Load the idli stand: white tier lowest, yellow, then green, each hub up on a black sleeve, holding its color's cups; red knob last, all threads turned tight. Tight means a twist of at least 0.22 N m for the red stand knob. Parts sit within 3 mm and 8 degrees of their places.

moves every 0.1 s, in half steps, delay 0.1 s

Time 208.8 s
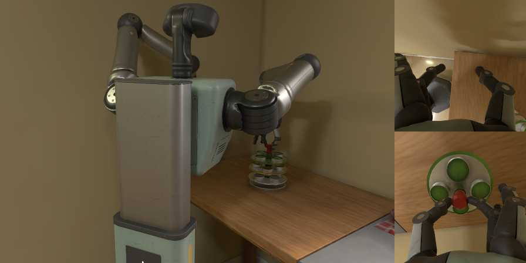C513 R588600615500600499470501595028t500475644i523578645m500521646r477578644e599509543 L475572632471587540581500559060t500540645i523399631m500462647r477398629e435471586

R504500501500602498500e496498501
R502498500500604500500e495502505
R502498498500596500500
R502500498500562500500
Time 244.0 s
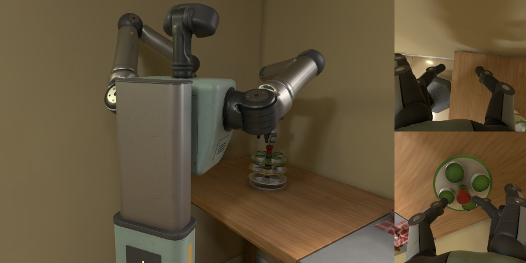C513 R585593609500600501483499599054t500463645i523591638m500535646r477591638e602502536 L475572632471587540581500559060t500540645i523399631m500462647r477398629e435471586

R458488407500454500500i500510493r500510493e533480448
R457488405498452500500e529482450
R457488405498452500500e525484453
R458490409498456500500i500501499r500501499e520486456
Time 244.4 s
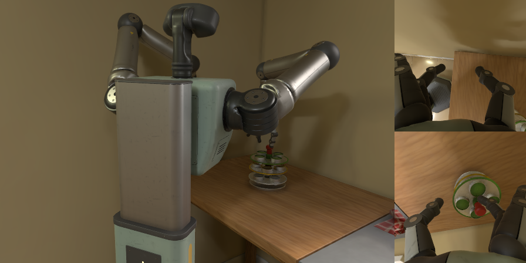C513 R576590590500600501450499587068t500456645i523601630m500542646r477601630e609497524 L475572632471587540581500559060t500540645i523399631m500462647r477398629e435471586

R465492429498464500500i500502498r500502498e513488467
R477494450498474502500
R487496474
hold
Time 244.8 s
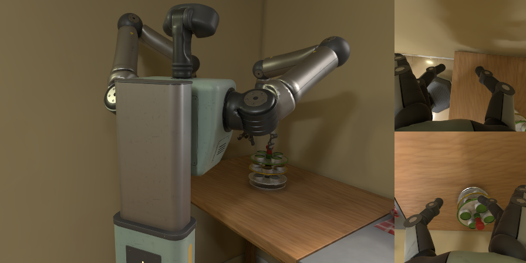C513 R570588577500600501432500573069t500456645i523601631m500543646r477601631e612495518 L475572632471587540581500559060t500540645i523399631m500462647r477398629e435471586

R498498500500500500500i500503497r500503497
hold
R498498498
hold
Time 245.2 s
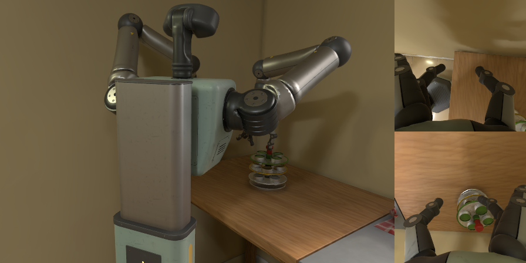C513 R569588576500600501431500572069t500456645i523601631m500543646r477601631e612495518 L475572632471587540581500559060t500540645i523399631m500462647r477398629e436471586

hold
hold
hold
hold
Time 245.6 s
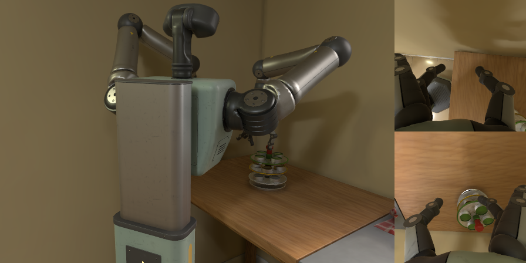C513 R570588576500600501431500572069t500456645i523601631m500543646r477601631e612495518 L475572632471587540581500559060t500540645i523399631m500462647r477398629e436471586

hold
hold
hold
hold
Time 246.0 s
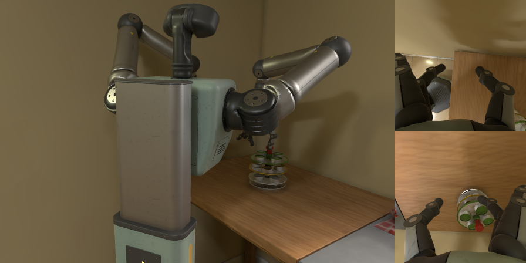C513 R570588576500600500431500572069t500456645i523601631m500543646r477601631e612495518 L475572632471587540581500559060t500540645i523399631m500462647r477398629e435471586

done
